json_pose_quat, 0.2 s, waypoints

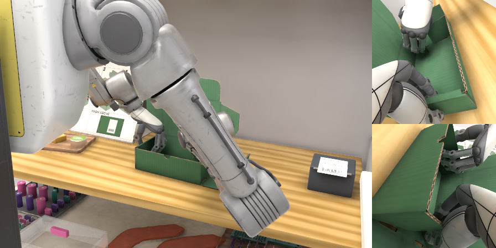R 604 -315 26, 53 -31 -79, 53 85 2, 0, tips 18 44 132, 25 57 135, 7 54 135, -11 53 129. L 614 -114 34, -1 10 -99, -6 99 10, 5, tips 17 -40 132, 23 -58 132, 7 -64 134, -11 -72 131. Base. Camera -566 -444 540, 93 16 -31, 18 -98 3
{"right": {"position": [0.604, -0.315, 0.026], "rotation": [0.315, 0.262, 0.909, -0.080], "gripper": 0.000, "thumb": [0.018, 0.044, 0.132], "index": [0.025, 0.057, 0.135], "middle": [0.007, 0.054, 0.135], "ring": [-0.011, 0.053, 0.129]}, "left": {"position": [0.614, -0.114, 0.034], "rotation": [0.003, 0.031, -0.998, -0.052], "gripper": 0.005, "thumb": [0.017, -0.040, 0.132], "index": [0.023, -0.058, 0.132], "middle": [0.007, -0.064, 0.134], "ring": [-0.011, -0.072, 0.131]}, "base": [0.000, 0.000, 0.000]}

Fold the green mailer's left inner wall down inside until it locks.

{"right": {"position": [0.603, -0.317, 0.019], "rotation": [0.314, 0.262, 0.909, -0.081], "thumb": [0.031, 0.080, 0.111], "index": [0.020, 0.033, 0.122], "middle": [0.005, 0.037, 0.124], "ring": [-0.011, 0.051, 0.128]}, "left": {"position": [0.613, -0.115, 0.025], "rotation": [0.006, 0.031, -0.995, -0.094], "gripper": 0.000, "thumb": [0.021, -0.076, 0.113], "index": [0.022, -0.042, 0.126], "middle": [0.006, -0.052, 0.129], "ring": [-0.011, -0.067, 0.130]}}
